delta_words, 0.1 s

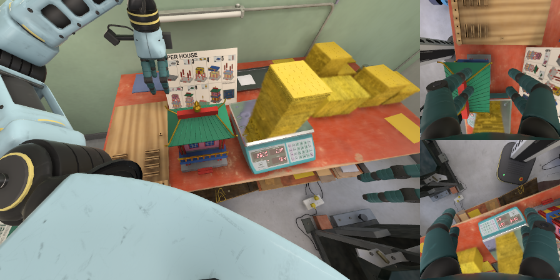R 361 268 39, 0 100 0, -98 0 22, 112, tips 19 -66 131, 19 66 131, -19 66 131, -19 -66 131. L -149 273 360, -8 100 -3, -16 2 99, 60, tips 18 38 131, 19 -38 131, -19 -38 131, -19 38 131. Base. Head 25 60. Camera 1464, 0 87 50, 100 0 0

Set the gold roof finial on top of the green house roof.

done
